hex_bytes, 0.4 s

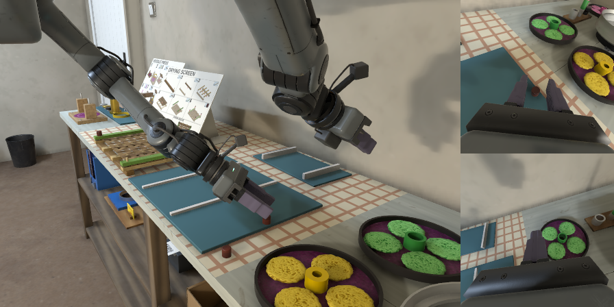R 264 208 638, 74 57 35, 43 0 -90, 0. L 80 368 690, 81 56 -16, -19 0 -98, 40. Base. Camera 418, 0 33 94, 100 0 0

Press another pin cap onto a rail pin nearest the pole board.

800800800800800800FFF76680587280080080093B800800800
